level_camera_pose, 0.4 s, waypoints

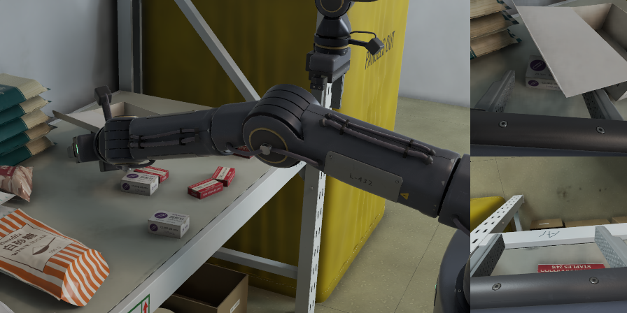R 197 494 1459, 0 100 0, -42 0 -91, 110. L -243 557 1372, -37 41 83, 91 0 41, 80. Camera 584, 1 38 93, 100 -4 0
R549624615500600500458500409110 L439639593463541583591500541080

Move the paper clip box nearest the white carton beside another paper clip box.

L438641597462541583591500541080
